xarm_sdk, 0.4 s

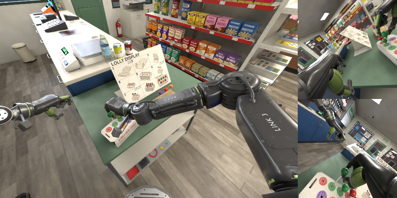R 438 193 926, 25 38 -89, 50 74 45, 9, tips 15 31 123, 16 64 125, 7 45 62, -10 43 56, -22 42 51. L 458 417 927, 33 -17 -93, -83 42 -37, 28, tips 16 -17 107, 16 -77 108, 6 -44 74, -10 -41 66, -22 -39 59. Base. Camera 103 5 1383, 69 2 -72, 2 -100 0
right.set_servo_cartesian([438.3, 192.7, 926.5, 153.0, -0.4, 146.3])
right.set_gripper_position(79)
right.move_thumb(15.0, 30.9, 123.4)
right.move_index(15.6, 64.4, 125.1)
right.move_middle(6.8, 45.2, 62.4)
right.move_ring(-9.9, 42.6, 55.9)
right.move_little(-21.9, 42.0, 50.8)
left.set_servo_cartesian([457.5, 417.1, 926.8, -158.1, -0.1, -116.7])
left.set_gripper_position(249)
left.move_thumb(15.7, -17.0, 106.8)
left.move_index(16.0, -76.7, 107.9)
left.move_middle(6.2, -43.5, 74.4)
left.move_ring(-9.9, -40.6, 66.1)
left.move_little(-21.8, -39.3, 59.1)
base.move(0.0, 0.0, 0.0)

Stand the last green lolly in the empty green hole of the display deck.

right.set_servo_cartesian([438.3, 192.8, 919.5, 153.0, -0.4, 146.3])
right.set_gripper_position(0)
right.move_thumb(16.0, 40.5, 120.8)
right.move_index(16.7, 53.9, 122.3)
right.move_middle(6.8, 45.3, 62.4)
right.move_ring(-10.0, 42.8, 55.8)
right.move_little(-21.5, 42.1, 50.7)
left.set_servo_cartesian([457.4, 417.2, 926.9, -158.1, -0.1, -116.7])
left.set_gripper_position(250)
left.move_thumb(15.1, -17.4, 106.8)
left.move_index(16.3, -76.2, 107.4)
left.move_middle(6.2, -43.5, 74.5)
left.move_ring(-10.0, -41.1, 65.5)
left.move_little(-21.6, -39.5, 59.3)
